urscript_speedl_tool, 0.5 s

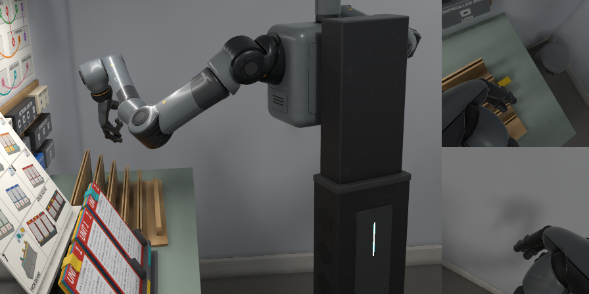R 365 402 2375, 0 100 0, 3 0 100, 96, tips 17 -13 122, 29 106 123, 6 107 125, -18 107 121. L -310 475 1918, 75 55 37, 63 -76 -14, 96, tips 20 11 123, 29 -107 123, 6 -107 124, -13 -40 68. Base. Camera 689, -1 28 96, 100 4 0

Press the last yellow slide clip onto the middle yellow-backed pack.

speedl(in_tool([0.000, 0.000, 0.000, 0.00, 0.00, 0.00]), a=5) # right
rq_move(0) # right
set_thumb([0.000, 0.000, 0.000]) # right
set_index([0.000, 0.000, 0.000]) # right
set_middle([0.000, 0.000, 0.000]) # right
set_ring([0.000, 0.000, 0.000]) # right
speedl(in_tool([0.002, -0.005, 0.000, 0.04, -0.02, -0.01]), a=5) # left
rq_move(45) # left
set_thumb([-0.002, -0.026, 0.001]) # left
set_index([-0.005, 0.034, 0.003]) # left
set_middle([0.000, 0.027, -0.002]) # left
set_ring([0.000, 0.000, 0.000]) # left
set_base([0.000, 0.000, 0.000])
